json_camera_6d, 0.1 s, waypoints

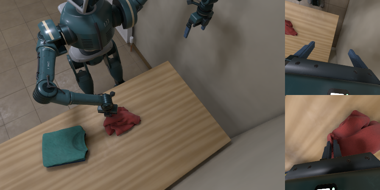R -211 121 1219, -9 43 90, 99 9 5, 8. L 277 -338 1028, -8 43 90, 84 -45 29, 110. Base. Camera 2010, 8 -43 -90
{"right": {"position": [-0.211, 0.121, 1.219], "rotation": [0.055, -0.900, 0.433, 0.995, 0.087, 0.053], "gripper": 0.008}, "left": {"position": [0.277, -0.338, 1.028], "rotation": [-0.529, -0.782, 0.330, 0.845, -0.448, 0.293], "gripper": 0.110}, "base": [0.000, 0.000, 0.000]}

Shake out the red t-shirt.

{"right": {"position": [-0.211, 0.121, 1.219], "rotation": [0.056, -0.900, 0.432, 0.995, 0.089, 0.055], "gripper": 0.007}, "left": {"position": [0.277, -0.338, 1.028], "rotation": [-0.529, -0.782, 0.330, 0.845, -0.448, 0.293], "gripper": 0.110}, "base": [0.000, 0.000, 0.000]}
